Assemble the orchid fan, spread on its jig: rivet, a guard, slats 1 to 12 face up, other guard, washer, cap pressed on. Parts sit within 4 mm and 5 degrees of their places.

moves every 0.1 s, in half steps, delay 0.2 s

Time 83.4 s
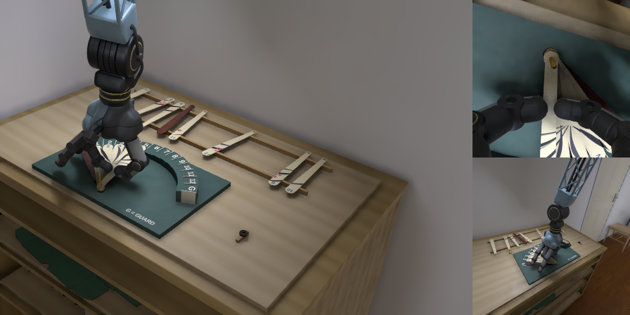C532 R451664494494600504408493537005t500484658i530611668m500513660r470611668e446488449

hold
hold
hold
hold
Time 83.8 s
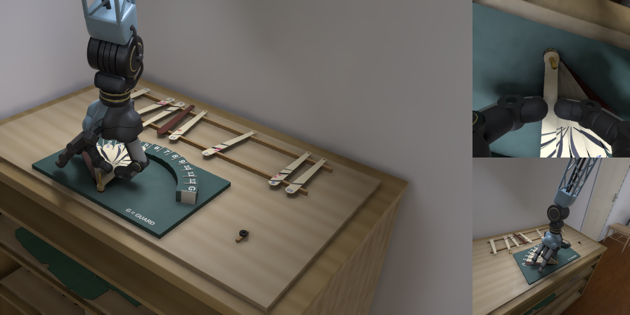C532 R451664494494600504408493537005t500484657i530611668m500513660r470611668e446488450

Rt500501500m500497499
Rt500501500m500499500
Rt500499500m500501500
hold
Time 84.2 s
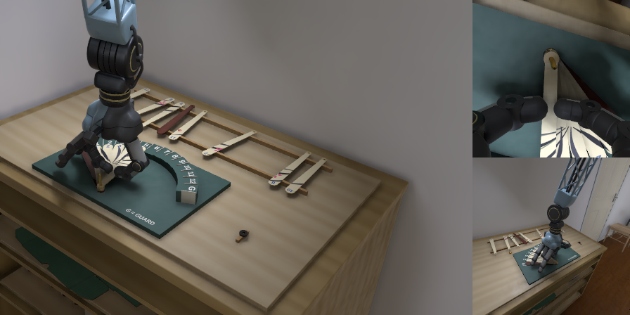C532 R451664494494600504408493537006t500484658i530611668m500513660r470611668e446488450

Rt500498500m500502500
Rt500498500m500502500
Rt500496500m500504500
Ri500507495m500504500r500507495
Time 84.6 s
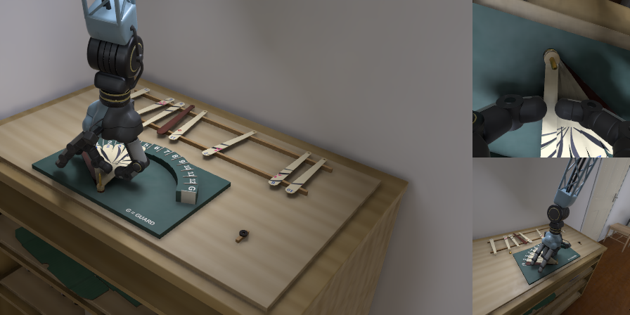C532 R451664494494600504408493537008t500483658i530611668m500514660r470611668e446488450

Ri500510492r500510493
Ri500511492r500511492
R500496500i500508494r500507494
R500490500i500505496r500504497
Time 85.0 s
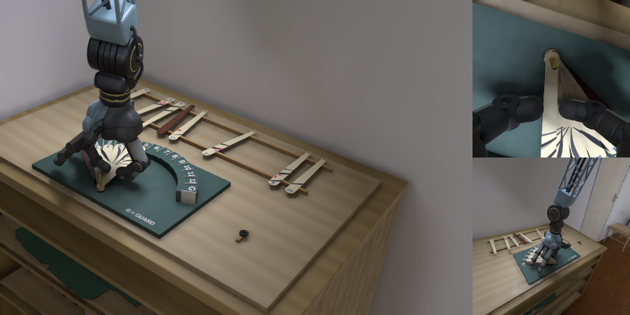C532 R451664494494600504408493537015t500480658i530618663m500518660r470618662e446488450

R503480499500506500500i500502498r500502498
R508470502498516499500
R525464507498538499500i500501499
R546462515498564499500i500504497e477478492
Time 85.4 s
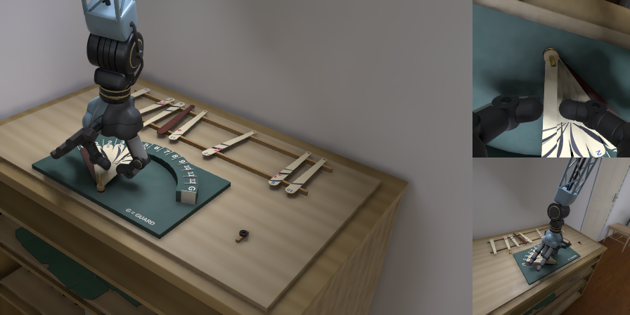C532 R451661494494600504409493540016t500479657i530623659m500519660r470623658e446487448

R573466519500584500500e483486499
R592474526500592500500i500502498e491496509
R605484530498592499500e500510520
R609494531498592499500
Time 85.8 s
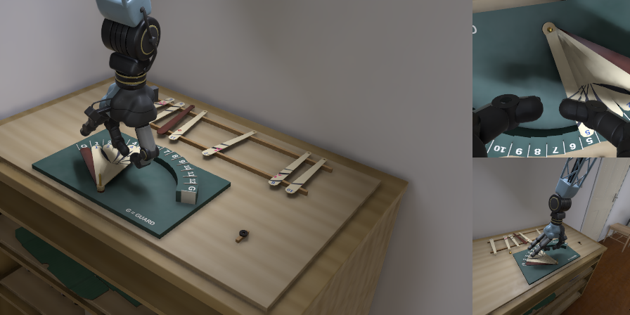C532 R462654497496600506436493577016t500479657i530625657m500519660r470625657e442483447

R609498531498592499500
R607500531498594499500
R607502531499594497500
R606502532499592497500
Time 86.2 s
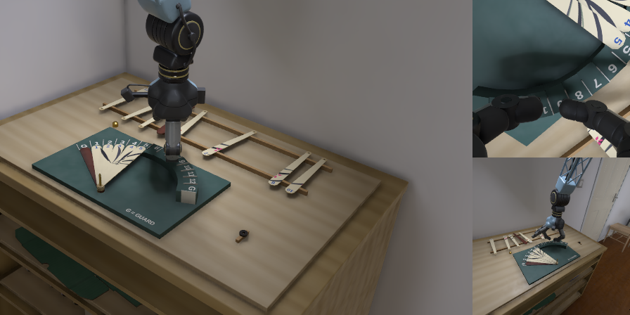C532 R483653503499600506496494600016t500479658i530625657m500519660r470625657e443486451

R609500531499592497500
R609500531498592499500
R609502531498592499500
R609502531498592499500
